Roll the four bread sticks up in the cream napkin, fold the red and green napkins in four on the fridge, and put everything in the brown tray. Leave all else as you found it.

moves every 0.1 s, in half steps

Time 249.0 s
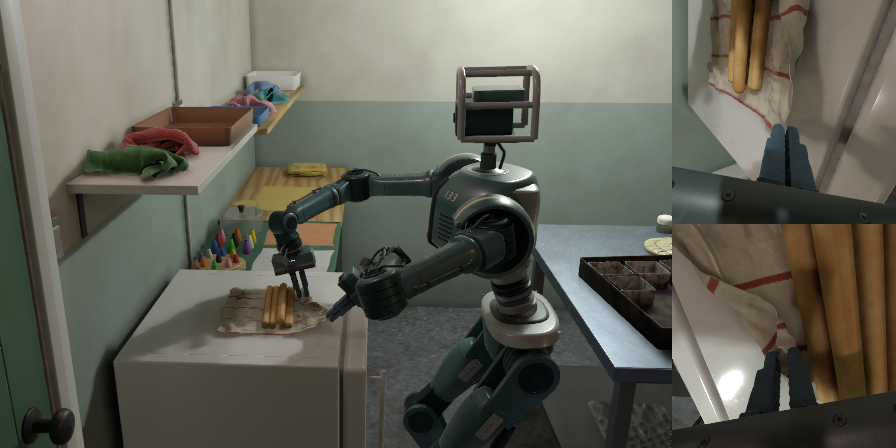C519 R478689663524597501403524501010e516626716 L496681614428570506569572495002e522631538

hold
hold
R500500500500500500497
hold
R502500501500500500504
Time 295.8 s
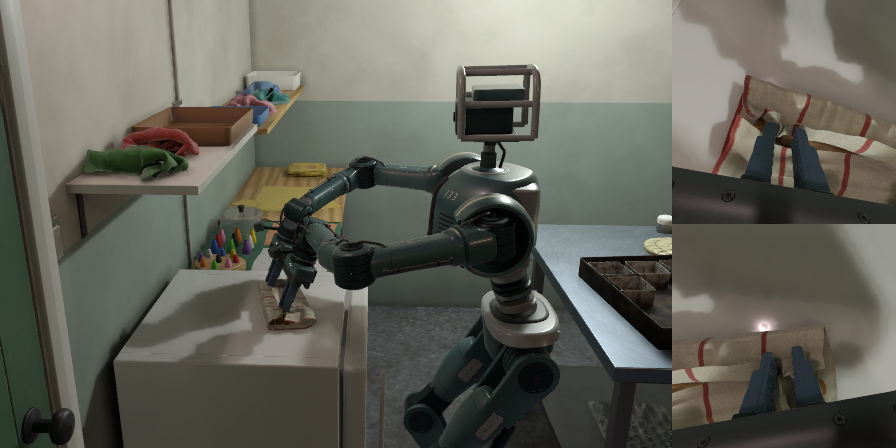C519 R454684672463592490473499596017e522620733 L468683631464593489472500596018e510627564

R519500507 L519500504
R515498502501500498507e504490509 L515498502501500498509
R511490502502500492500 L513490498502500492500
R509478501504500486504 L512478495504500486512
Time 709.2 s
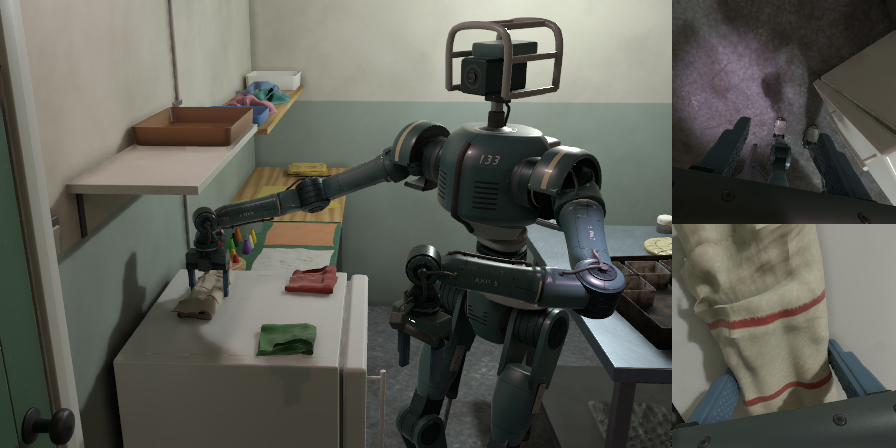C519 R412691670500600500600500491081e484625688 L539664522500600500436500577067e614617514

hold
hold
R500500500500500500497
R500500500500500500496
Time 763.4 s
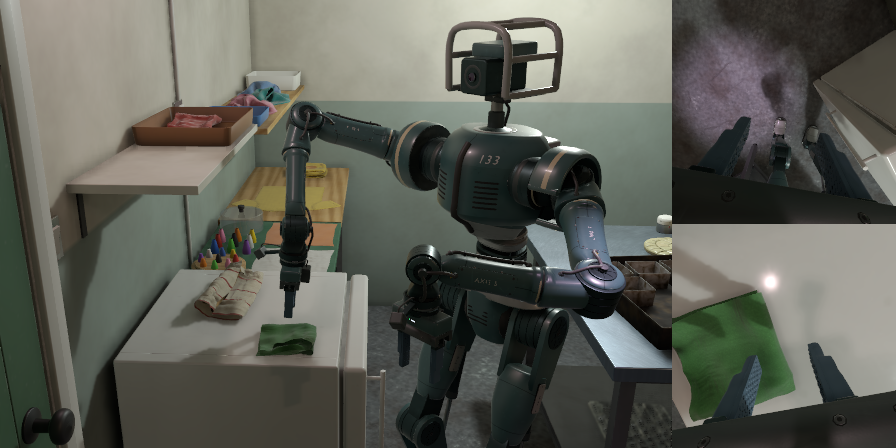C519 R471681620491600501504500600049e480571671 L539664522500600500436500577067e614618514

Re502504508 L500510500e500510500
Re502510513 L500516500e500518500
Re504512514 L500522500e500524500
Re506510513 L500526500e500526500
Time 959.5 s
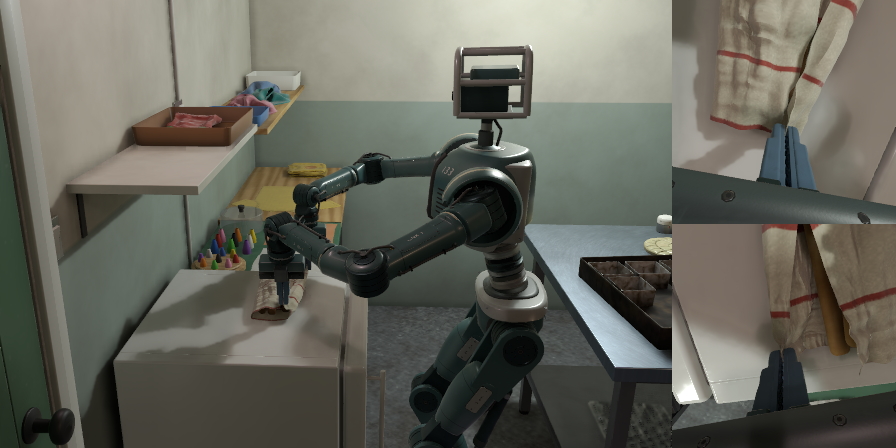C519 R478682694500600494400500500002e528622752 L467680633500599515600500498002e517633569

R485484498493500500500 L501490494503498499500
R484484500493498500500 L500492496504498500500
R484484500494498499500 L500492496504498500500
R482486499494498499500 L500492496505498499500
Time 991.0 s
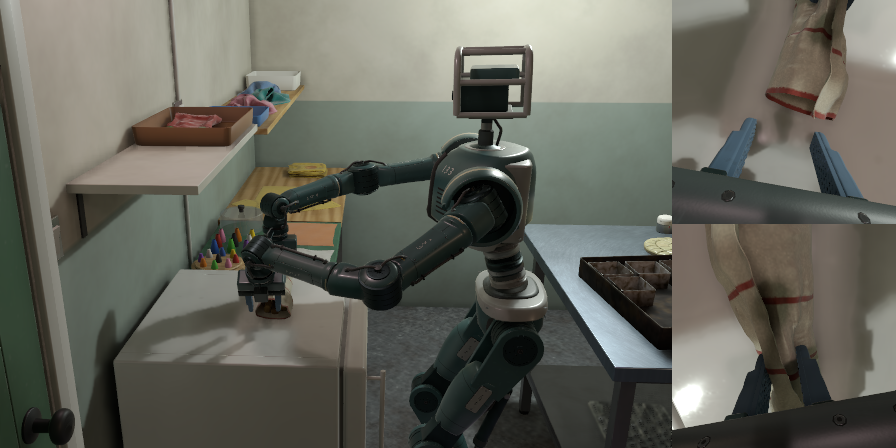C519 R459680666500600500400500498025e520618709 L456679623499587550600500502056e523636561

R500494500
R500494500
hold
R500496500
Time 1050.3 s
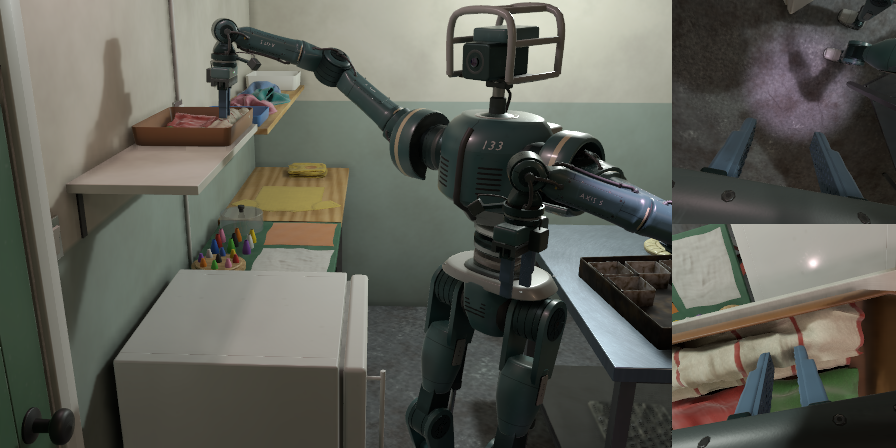C519 R426569686493600501494500400022e498540705 L581621520500600500571500571056e651591513

R500500500500500500495
hold
hold
hold
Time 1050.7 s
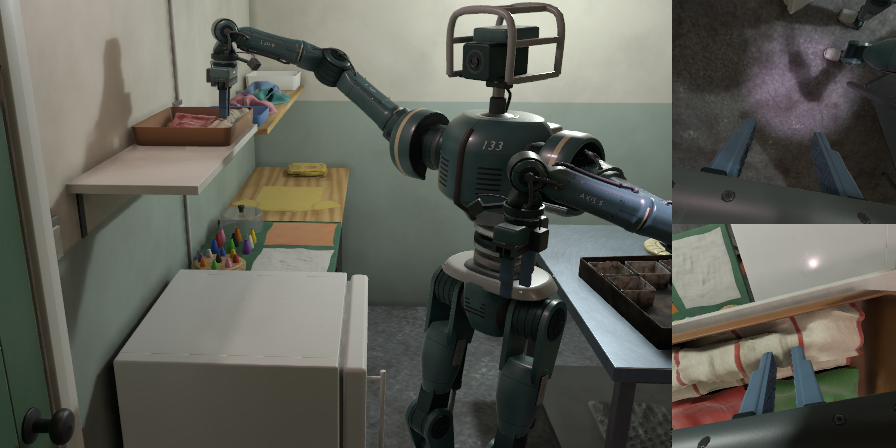C519 R426569686493600501494500400017e498540705 L581621520500600500571500571056e651591513

R500500500500500500496
hold
R500500500500500500496
hold
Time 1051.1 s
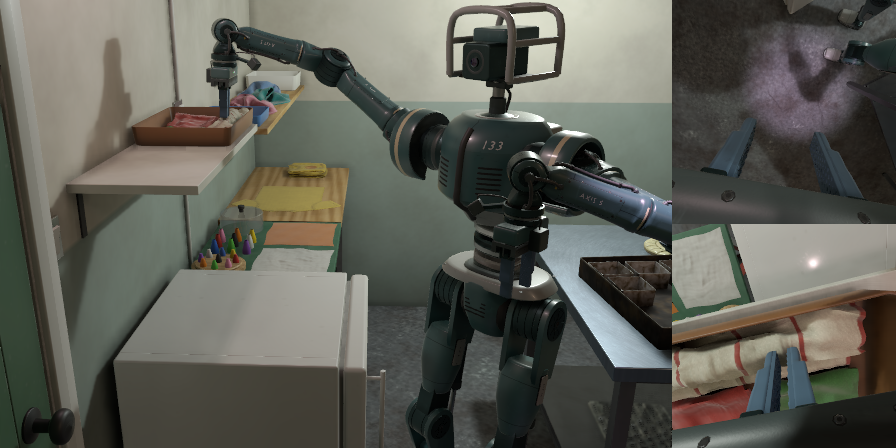C519 R426569686493600501494500400009e498540705 L581621520500600500571500571056e651591513

hold
R500500500500500500497
hold
R500500500500500500506
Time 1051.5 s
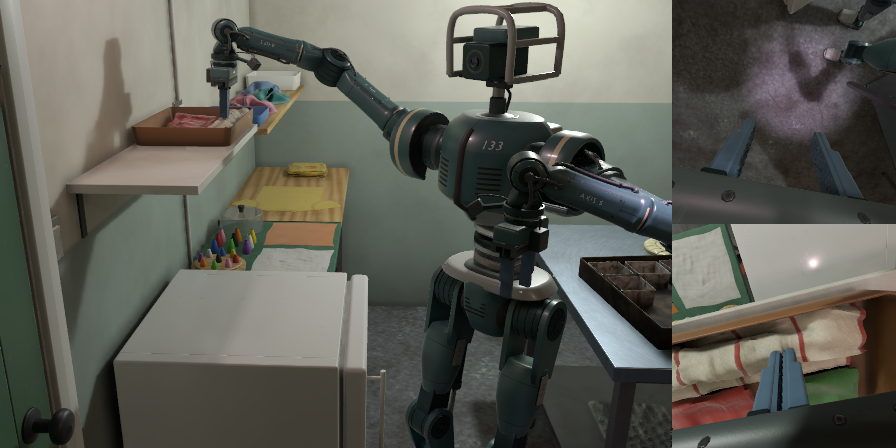C519 R426569686493600501494500400001e498540705 L581621520500600500571500571056e651591513

R500500500500500500497
hold
hold
hold
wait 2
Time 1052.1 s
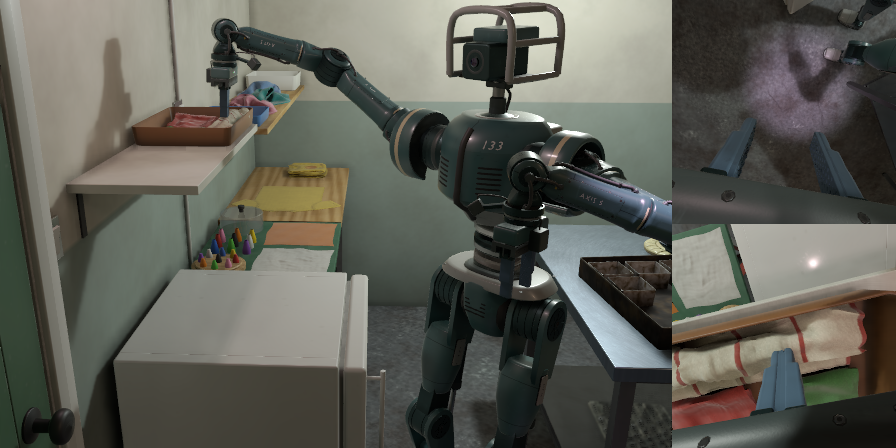C519 R426569686493600501494500400000e498540705 L581621520500600500571500571056e651591513

R500500500500500500510
R500500500500500500508
hold
hold
R500500500500500500513
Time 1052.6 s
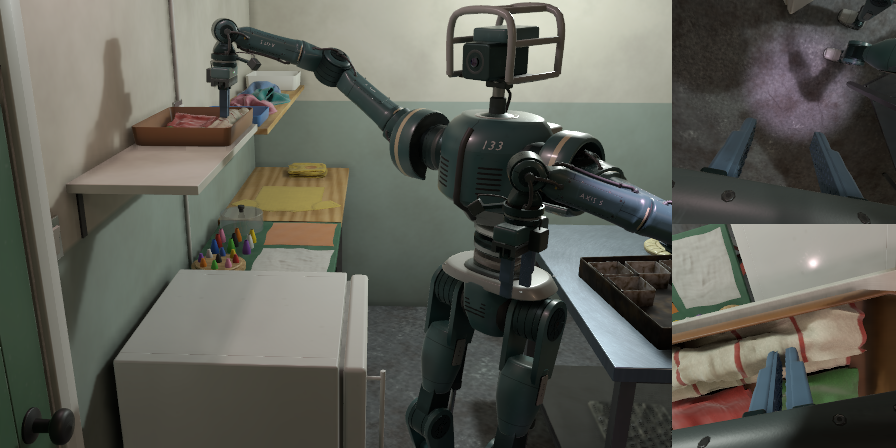C519 R426569686493600501494500400006e498540705 L581621520500600500571500571056e651591513

hold
hold
hold
R500498500500500500512
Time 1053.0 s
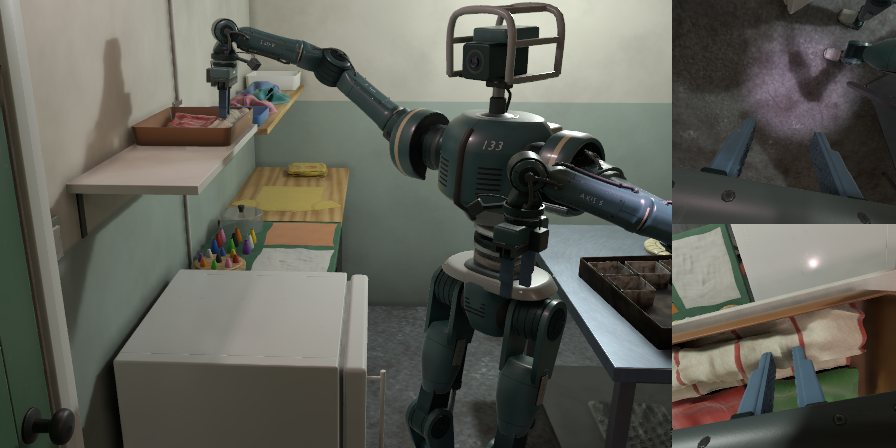C519 R426569686493600501494500400019e498540705 L581621520500600500571500571056e651591513

hold
hold
hold
R500500500500500500512
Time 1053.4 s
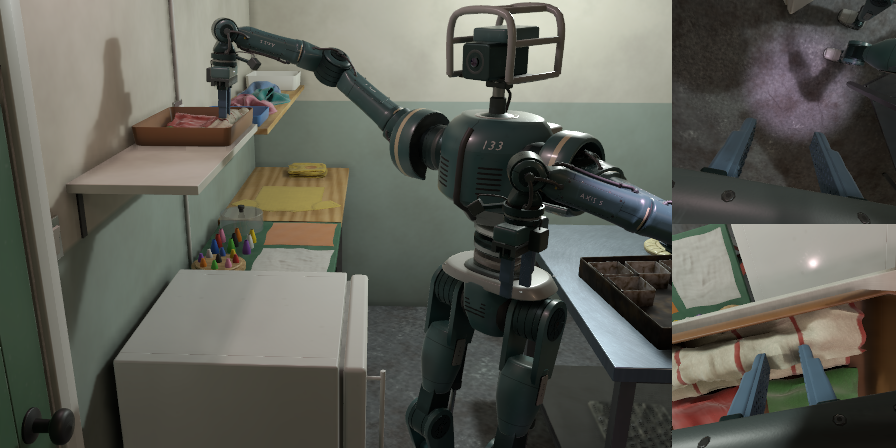C519 R426569686493600501494500400031e498540704 L581621520500600500571500571056e651591513

hold
hold
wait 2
R500502500
hold
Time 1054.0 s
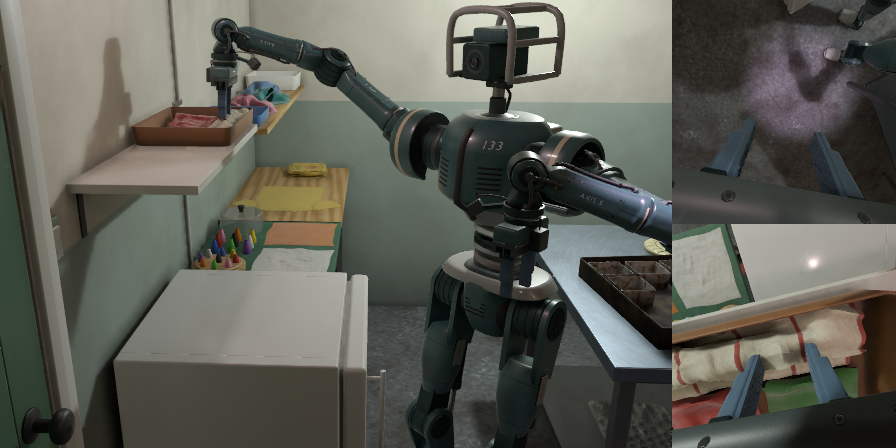C519 R426569685493600501494500400043e498540705 L581621520500600500571500571056e651591513

R500502500500500500503
hold
hold
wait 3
R500502500
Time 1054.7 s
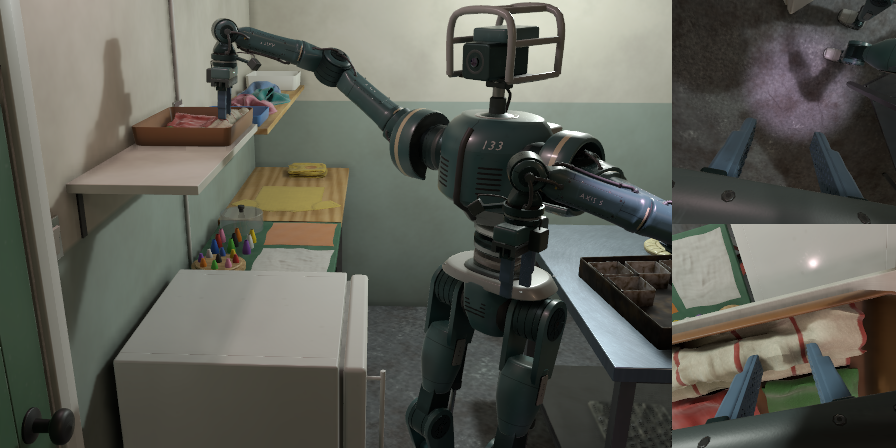C519 R426569685493600501494500400046e498540705 L581621520500600500571500571056e651591513

hold
R500504500
hold
R500502500500500500497
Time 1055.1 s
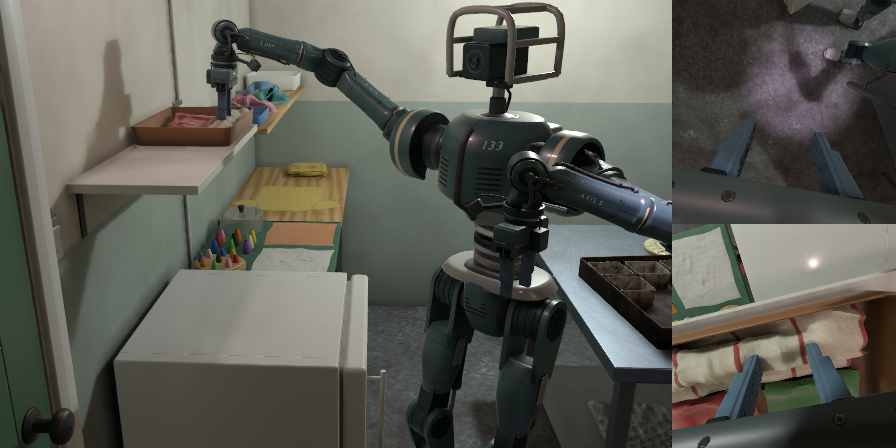C519 R426570685493600501494500400046e498540705 L581621520500600500571500571056e651591513

hold
hold
R500500500500500500496
R500500500500500500509
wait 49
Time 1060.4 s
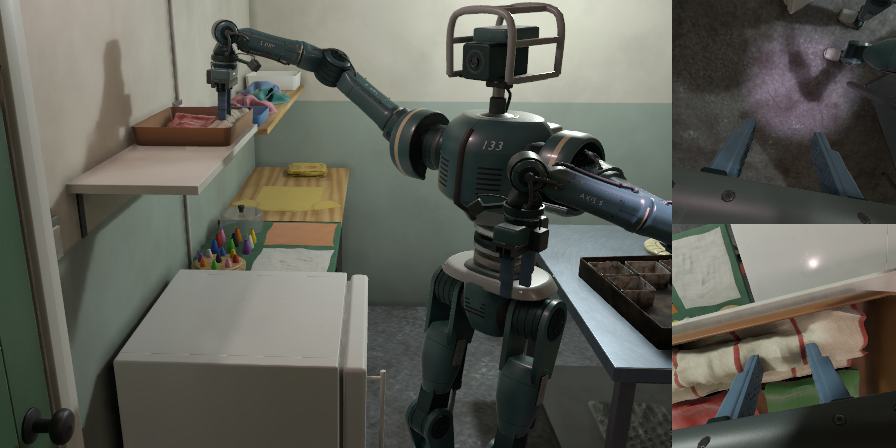C519 R426570685493600501494500400045e498540705 L581621520500600500571500571056e651591513

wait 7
R500502500
R500504500501500498500
R499504502
R497504501499500497500
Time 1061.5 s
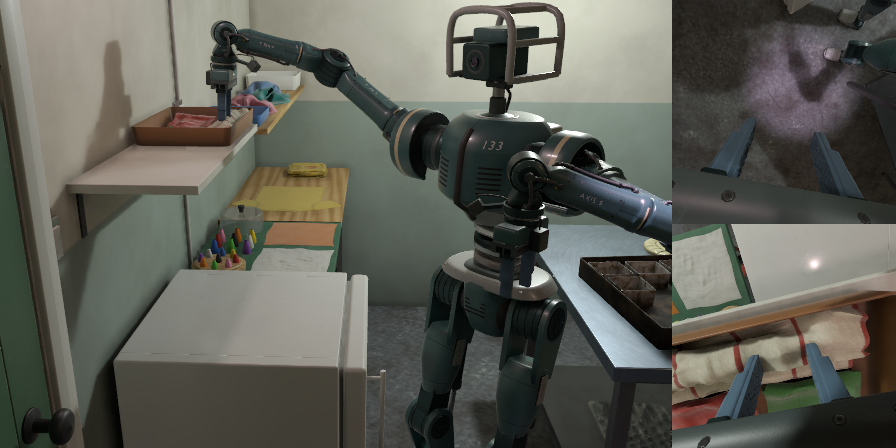C519 R426571686494600501494501400045e498540705 L581621520500600500571500571056e652591513

R500502500
hold
hold
hold
R500502500
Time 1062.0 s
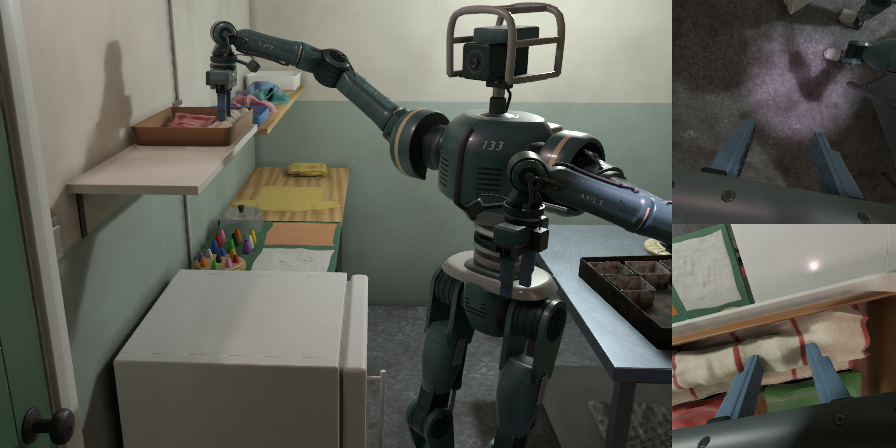C519 R426571686495600501494500400045e498540704 L581621520500600500571500571056e652591513

hold
R500502500
R500502500
hold
R500502500
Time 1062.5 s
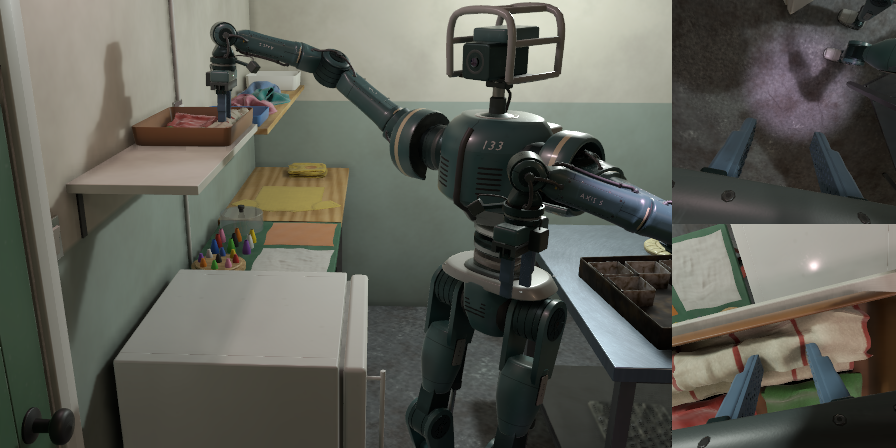C519 R426571686495600500494500400045e498541705 L581621520500600500571500571056e651591513

hold
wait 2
R500502500
hold
R499504502501500498500
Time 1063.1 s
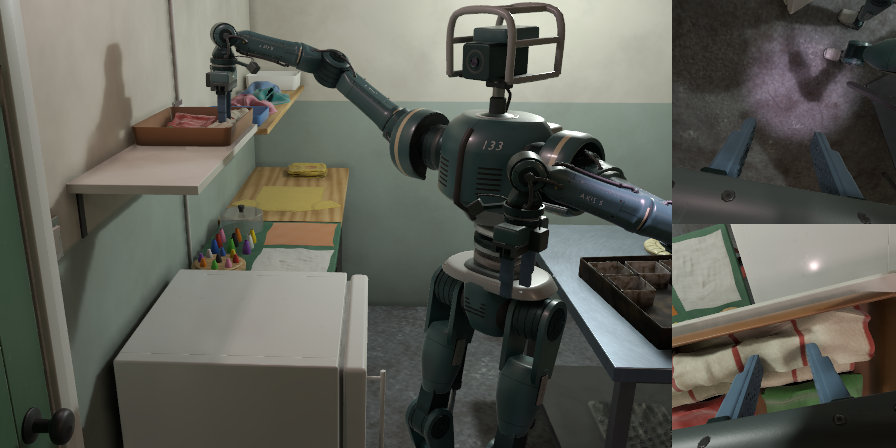C519 R426572686495600501494500400045e498541705 L581621520500600500571500571056e651591513

R498504499
R498504499499500497500
hold
R500502500
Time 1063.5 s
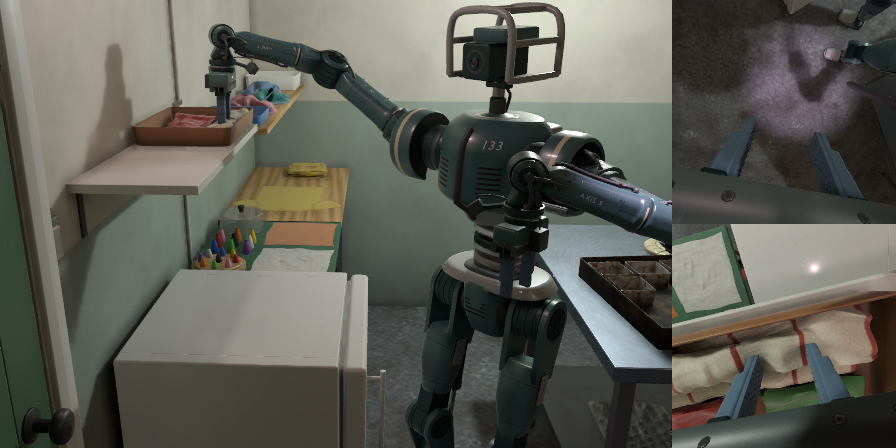C519 R426572685496600500494500400045e497541704 L581621520500600500571500571056e651591513

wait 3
R500502500
R500504500
R500506500
hold
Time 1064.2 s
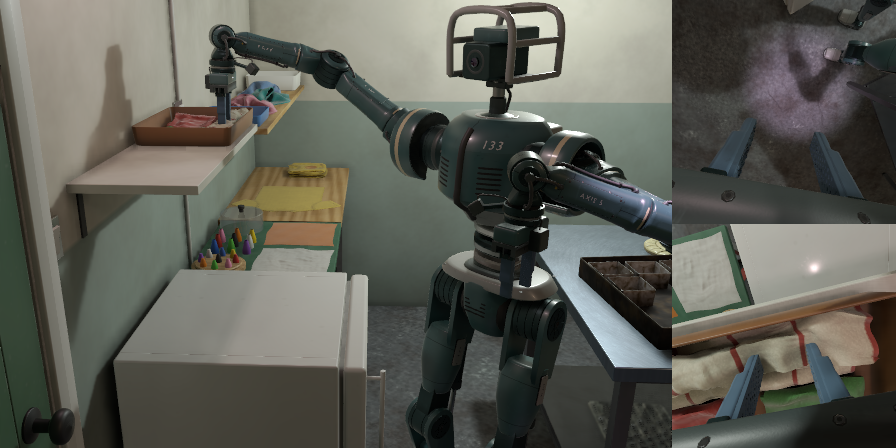C519 R426573685496600500494500400045e497541705 L581621520500600500571500571056e651591513

hold
R499506502
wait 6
R500504500
R500502500
hold
hold
R500502500500500500493
hold
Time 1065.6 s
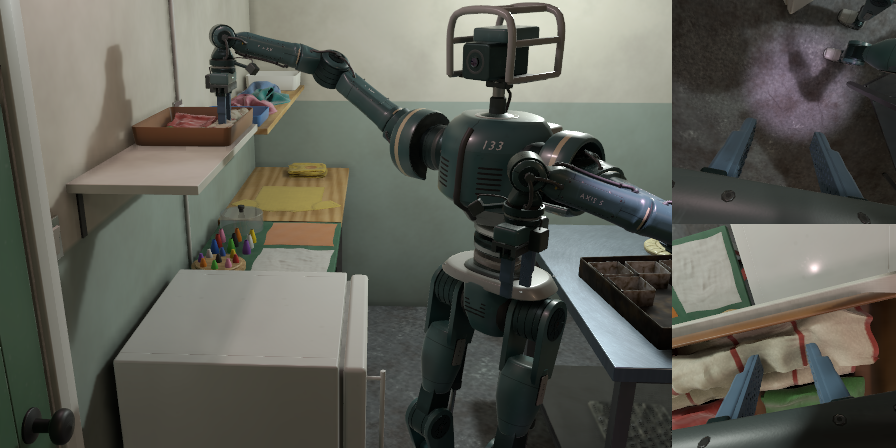C519 R426573686496600500494500400042e497541705 L581621520500600500571500571056e652591513

hold
hold
R497502501500500500493
hold
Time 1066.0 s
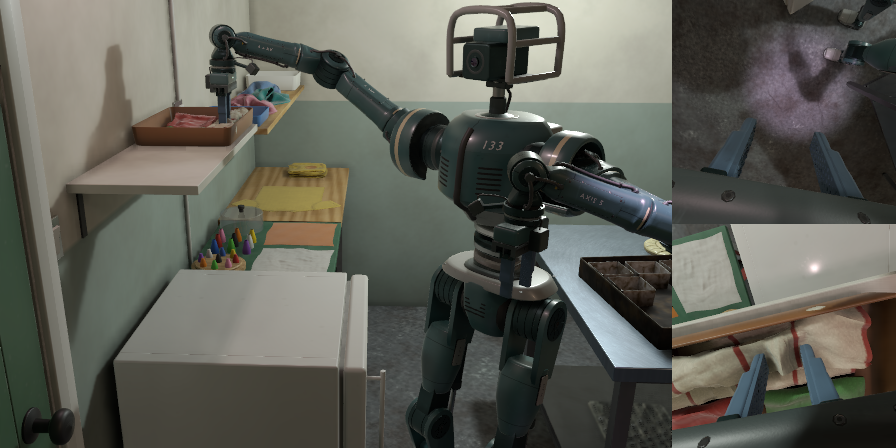C519 R426573686496600500494500400031e497541705 L581621520500600500571500571056e651591513

hold
R500502500
R500502500500500500494
hold
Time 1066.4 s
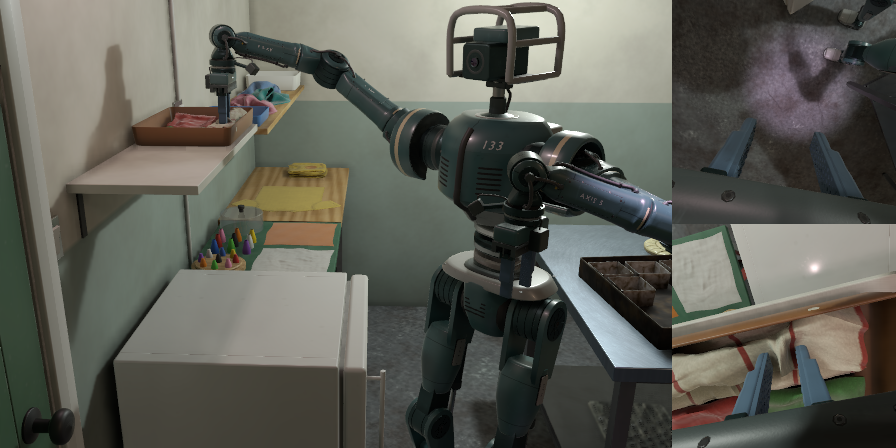C519 R426573686496600500494500400025e497541705 L581621520500600500571500571056e651591513

hold
hold
R500502500500500500493
hold
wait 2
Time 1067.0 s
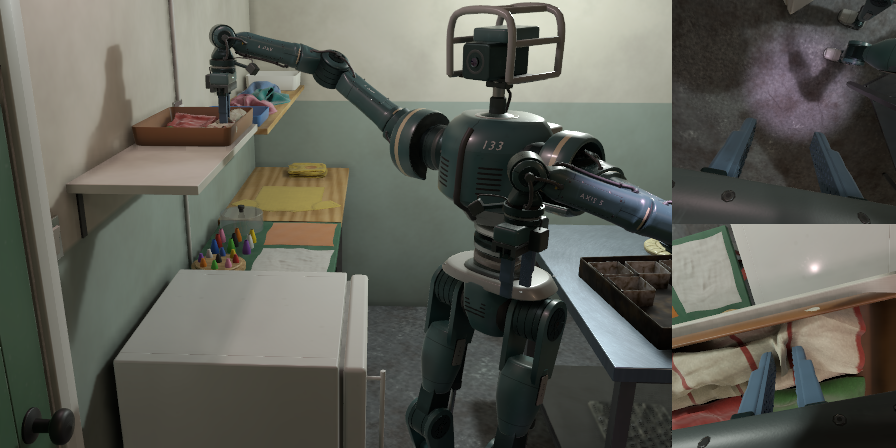C519 R426573686496600501494500400018e497541705 L581621520500600500571500571056e651591513

R498502499500500500493
hold
hold
hold
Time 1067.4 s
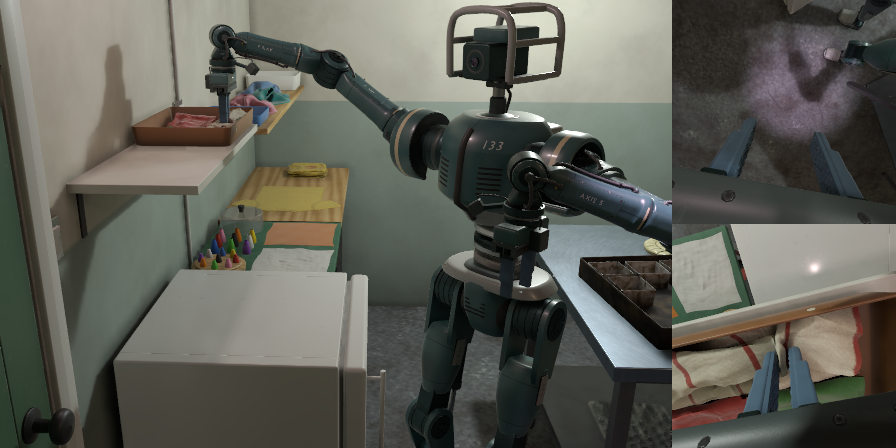C519 R426573686496600501494500400012e497541705 L581621520500600500571500571056e651591513

R500502500500500500496
hold
hold
hold
R497502501500500500497
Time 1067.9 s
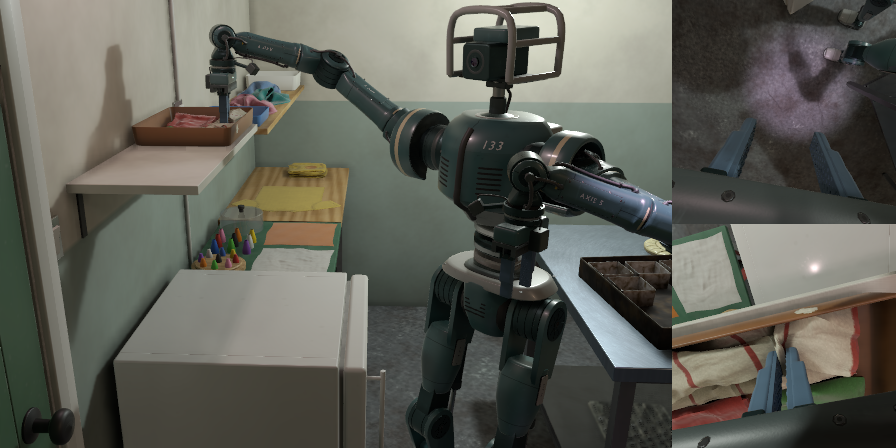C519 R426573686496600501494500400003e497541705 L581621520500600500571500571056e651591513

hold
hold
R500502500
R500502500500500500497
hold
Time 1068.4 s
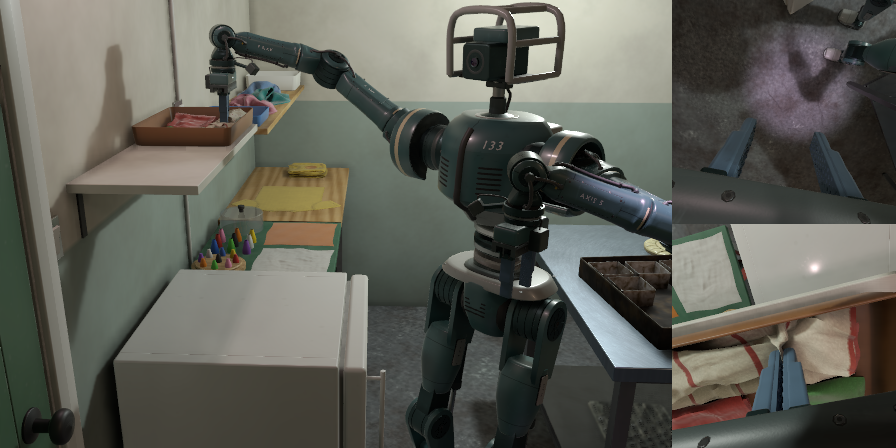C519 R426573686496600501494500400002e497541705 L581621520500600500571500571056e651591513

hold
R500502500500500500504
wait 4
R498498499
R497496501
R497494501
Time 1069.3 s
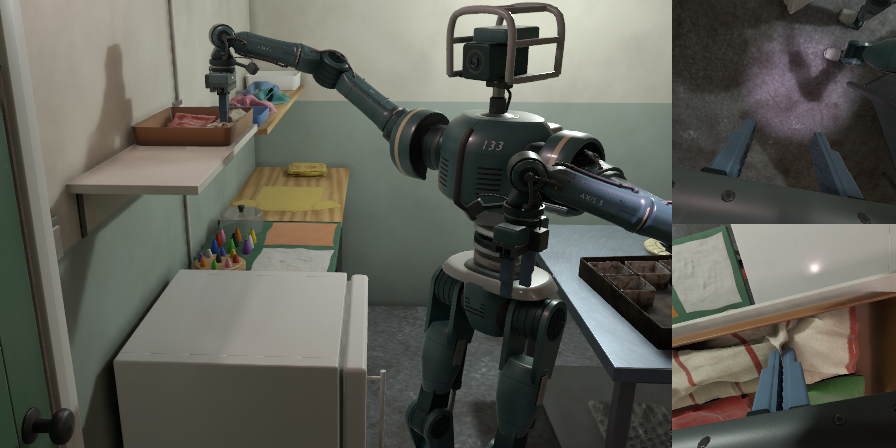C519 R426572686496600501494500400002e497541704 L581621520500600500571500571056e651591513

R497494501
R496494500
R493496500
R491498499
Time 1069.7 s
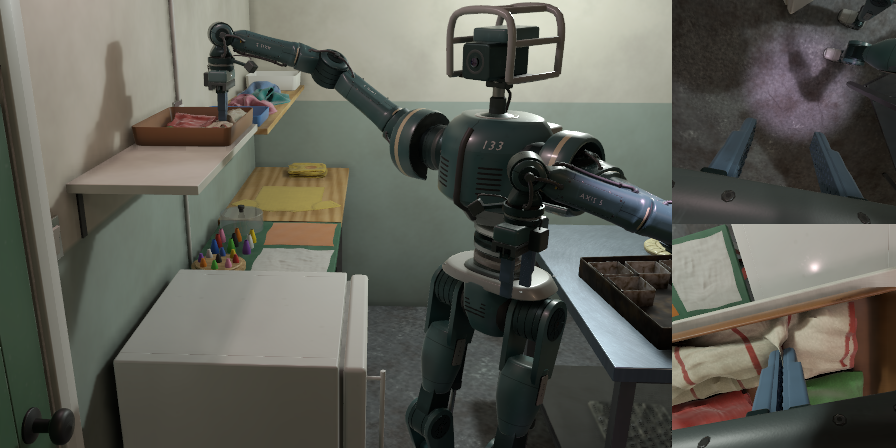C519 R425571686496600501494500400002e496541702 L581621520500600500571500571056e651591513

R491500499
R490500501
R490500501
R490500501
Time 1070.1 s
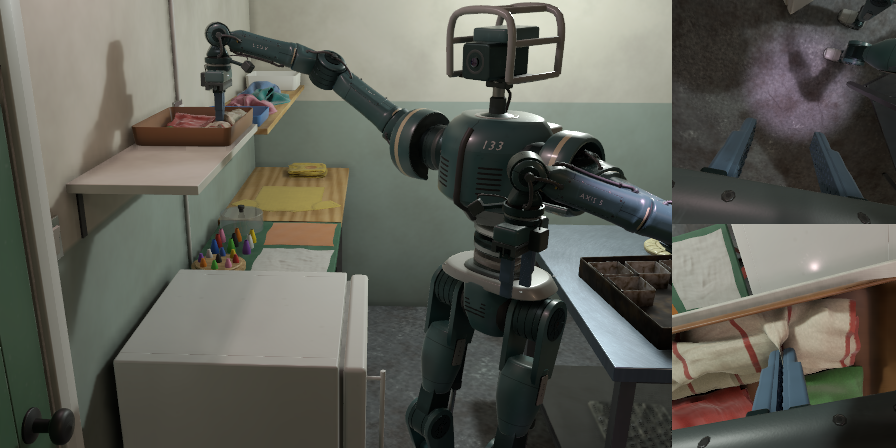C519 R423571686496600500494500400002e495541700 L581621520500600500571500571056e651591513

R493502500
R493502500
hold
hold
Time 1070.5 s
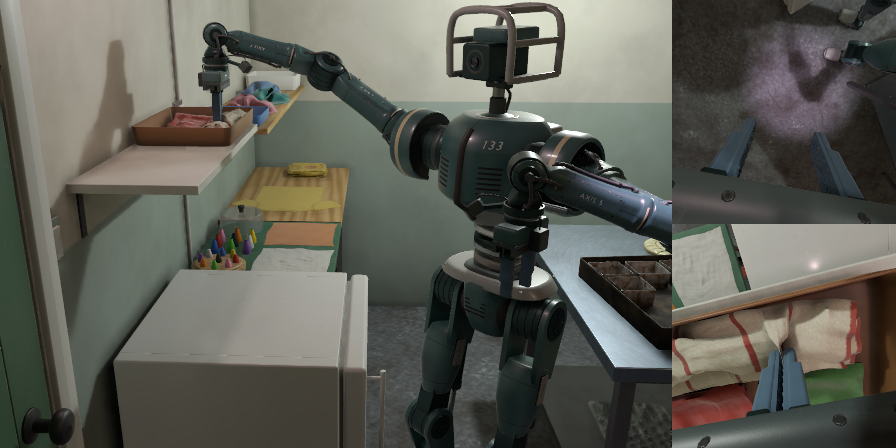C519 R422571686496600501494500400002e493542698 L581621520500600500571500571056e651591513

hold
hold
R497502501
R495502501
R495502501
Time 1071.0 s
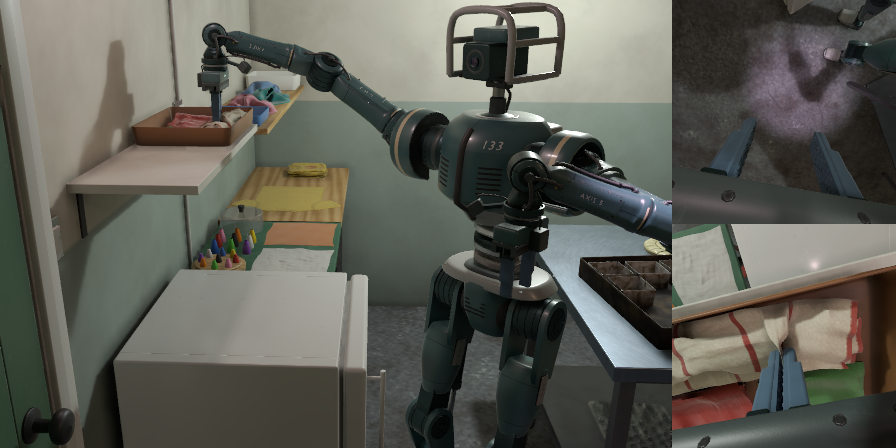C519 R421572686496600501494500400002e493542697 L581621520500600500571500571056e652591513

R495502501
R495502501
R495502501
R495504501499500497500
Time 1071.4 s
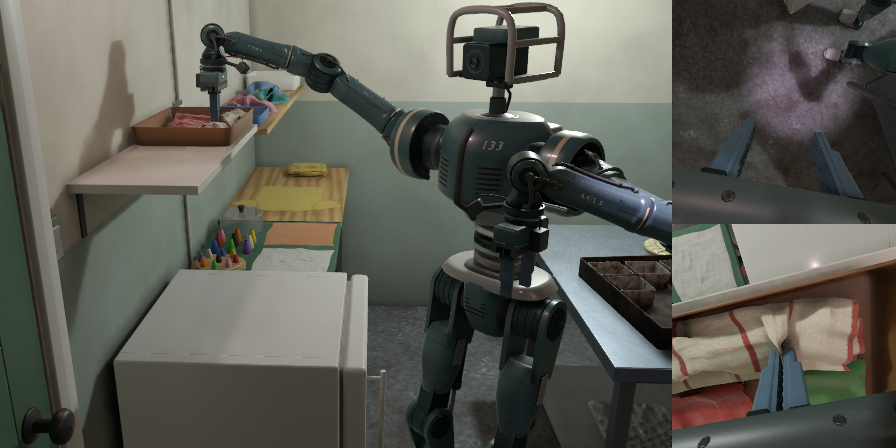C519 R420572686496600500494500400002e492543696 L581621520500600500571500571056e652591513

R495504501
R495504501
R497502501501500498500
hold
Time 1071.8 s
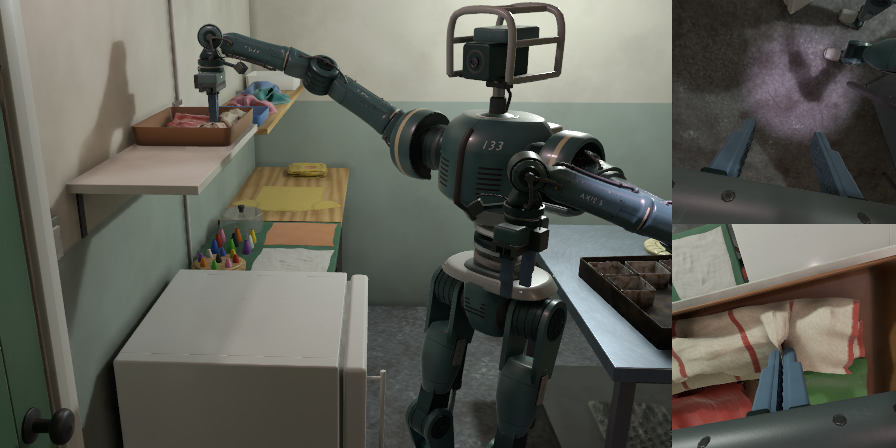C519 R419573686498600501494500400002e490544693 L581621520500600500571500571056e651591513

hold
hold
R499502502
hold
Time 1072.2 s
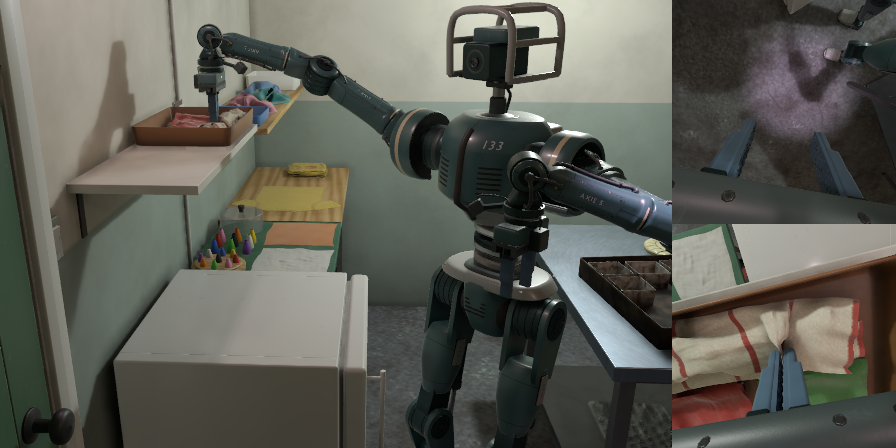C519 R419573686498600501494500400002e490544693 L581621520500600500571500571056e652591513

R499502502500500500510
R500502500500500500507
hold
hold
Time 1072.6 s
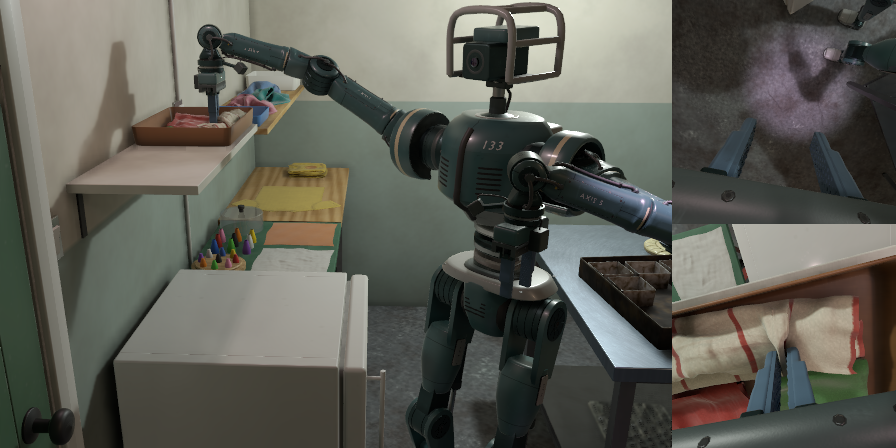C519 R419573686498600501494500400008e490544693 L581621520500600500571500571056e651591513

R497502501500500500497
hold
R500502500500500500506
hold
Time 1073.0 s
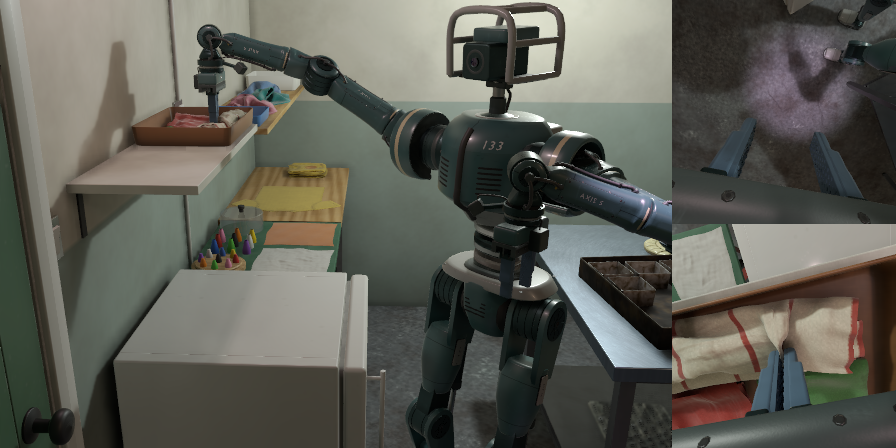C519 R419573686498600501494500400006e490544693 L581621520500600500571500571056e651591513

hold
hold
R497502501500500500508
hold
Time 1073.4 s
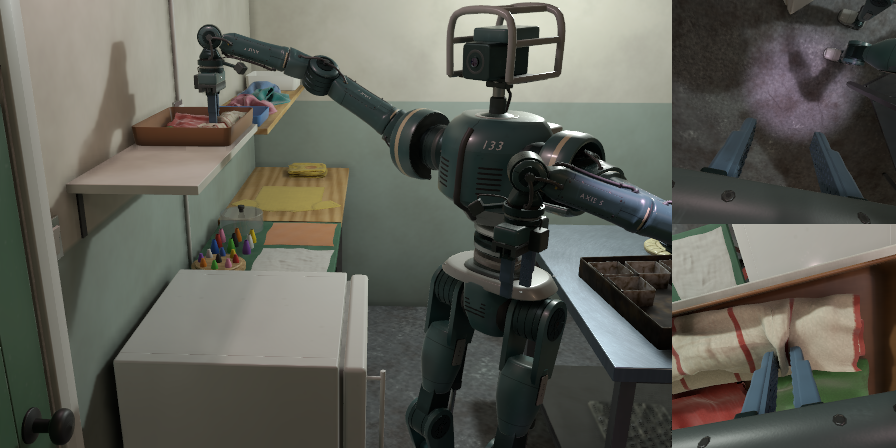C519 R419573687498600501494500400014e490544693 L581621520500600500571500571056e651591513

hold
hold
R500500500500500500507
hold
hold
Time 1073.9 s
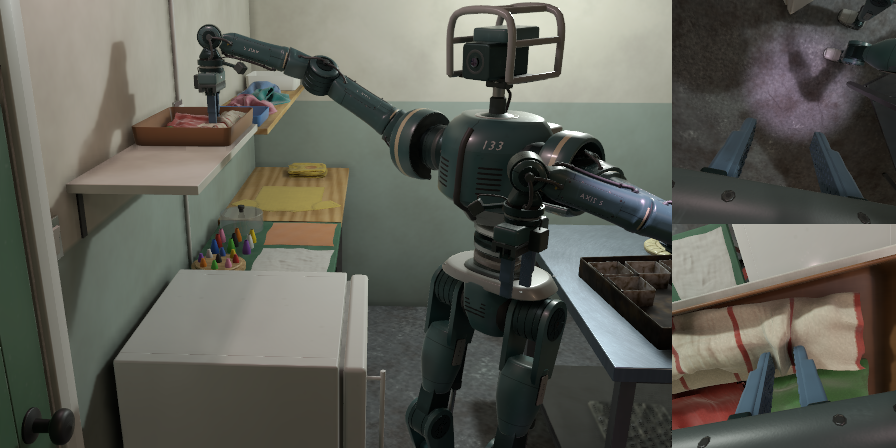C519 R419573686498600501494500400021e490544693 L581621520500600500571500571056e651591513

hold
R500502500500500500508
hold
hold
hold
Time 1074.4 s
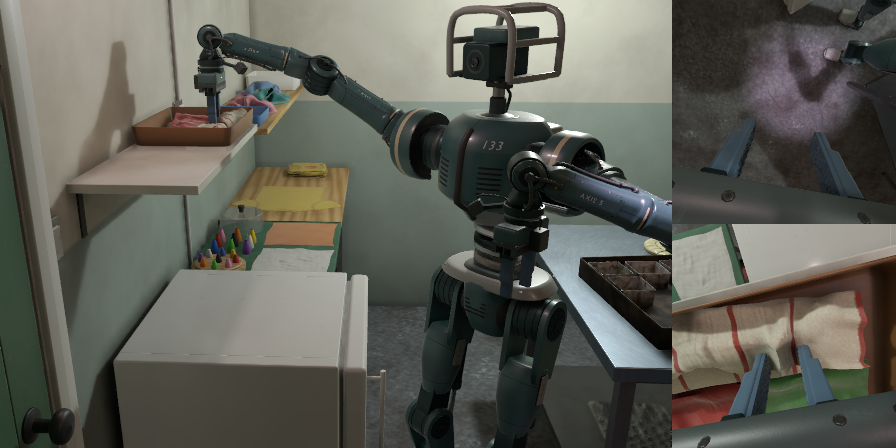C519 R419573686498600501494500400029e490544693 L581621520500600500571500571056e651591513

R498500499500500500507
hold
hold
R500502500
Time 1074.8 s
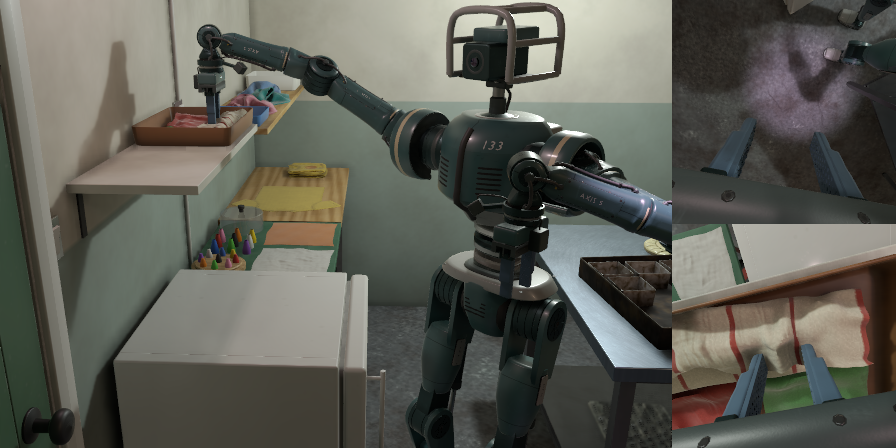C519 R419573686498600501494500400036e490544693 L581621520500600500571500571056e651591513

R500502500500500500508
hold
hold
hold
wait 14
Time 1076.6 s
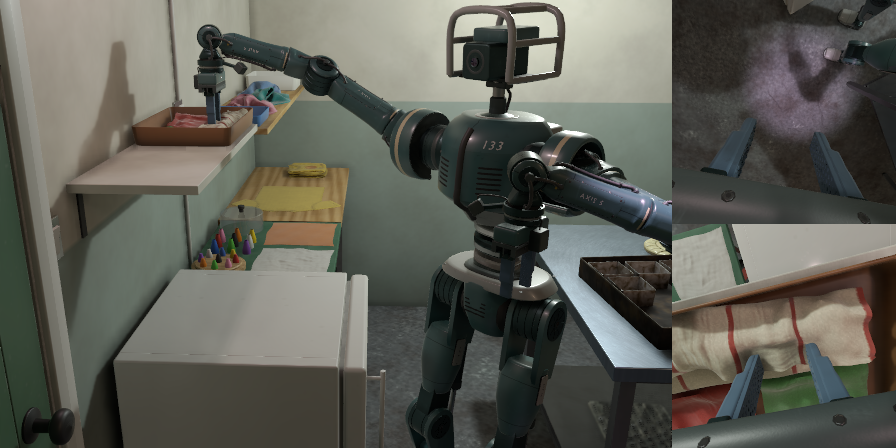C519 R419573686498600500494500400044e490544693 L581621520500600500571500571056e651591513

hold
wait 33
R499496502
R497492501501500503503
R498486499500500504500
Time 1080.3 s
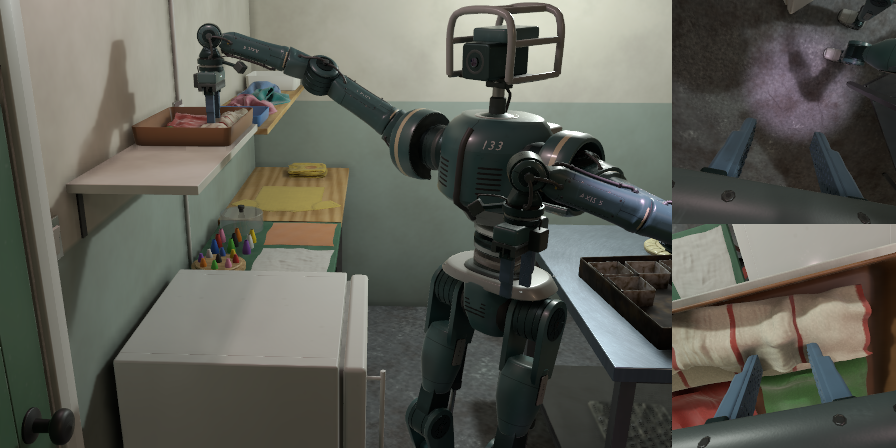C519 R419572686497600501494501400047e490544693 L580621520500600500571500571056e652591513

R500482500500500504506
R497480501500500504500
R497482501501500505505
R497482501500500507500
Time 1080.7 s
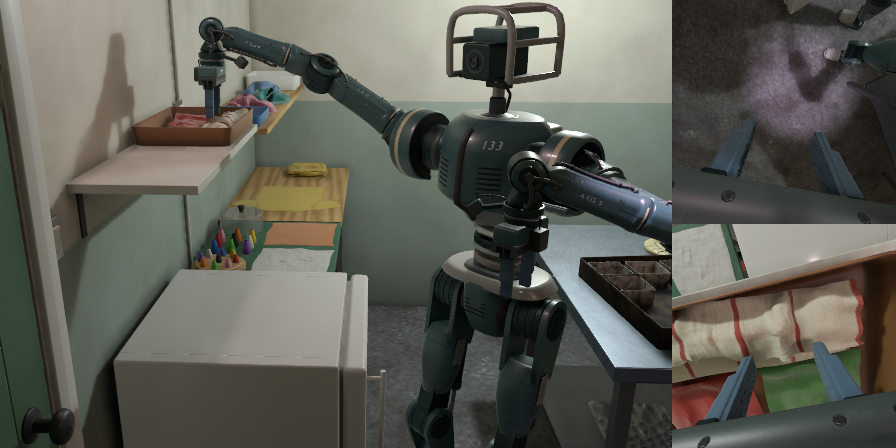C519 R418568686494600501494500400058e491543692 L580621520500600500571500571056e652591513

R497480501500500507506
R497480501501500505500
R498482499501500505500
R498488499500500504500
